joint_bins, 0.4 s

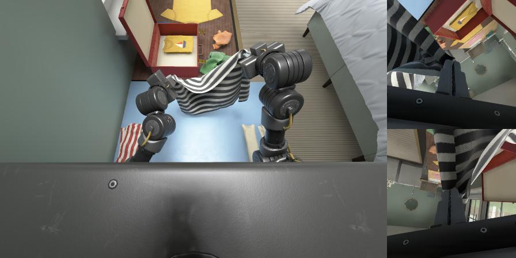R joints 19 1 -13 137 -1 -99 -16, 544 -182 1236, 83 11 -55, -34 88 -34, 2. L joints 8 -3 -35 118 47 -61 -80, 561 96 1108, 86 -14 -49, 48 55 69, 2. Torso joints 945. Base. Head 0 66. Camera 109 -1 1618, 41 0 -91, 0 -100 0

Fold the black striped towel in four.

122 134 130 128 142 129 61 3 135 142 130 149 140 98 90 1 128 128 128 128 128 128
